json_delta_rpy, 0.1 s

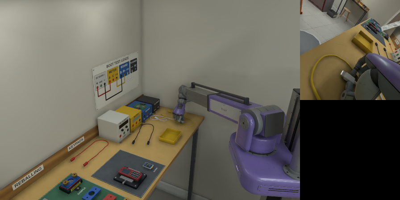R 361 -548 -6, -4 2 -100, 34 94 0, 0, tips 17 33 102, 19 62 102, 7 33 80, -9 30 73, -17 31 64. Base. Camera 442 953 845, 8 -91 -41, -100 -9 0

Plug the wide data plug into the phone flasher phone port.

{"arm": {"position": {"x": 0.2, "y": 0.5, "z": -1.0}, "thumb": {"thumb_x": 0.0, "thumb_y": 2.0, "thumb_z": -1.0}, "index": {"index_x": 0.0, "index_y": -0.9, "index_z": -1.0}, "middle": {"middle_x": 0.0, "middle_y": -0.8, "middle_z": -1.4}, "ring": {"ring_x": 0.1, "ring_y": -0.4, "ring_z": -1.2}, "little": {"little_x": 0.5, "little_y": -0.2, "little_z": -2.6}}}
